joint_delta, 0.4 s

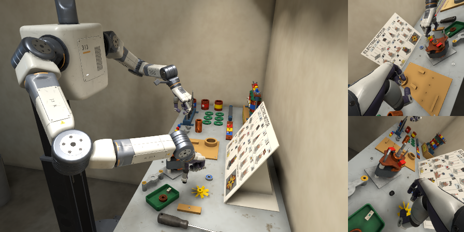R joints 44 33 -64 81 77 -52 -44, 541 -90 65, 2 0 -100, 25 97 0, 31, tips 16 15 108, 16 78 108, 7 44 75, -10 40 66, -22 39 59. L joints 5 60 -22 126 48 -60 14, 438 250 178, 0 0 -100, -87 50 0, 10, tips 17 -29 106, 17 -65 108, 6 -44 74, -10 -40 66, -22 -39 59. Torso joints 905. Base. Camera 668 -846 644, -22 89 -39, 97 24 -1

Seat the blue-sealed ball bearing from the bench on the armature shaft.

R561338479289492517454494t500503498i500499499m500500500r500500501l501500501 L500501501501501500501501t500499500i500500500m500500500l500500500 B500500500
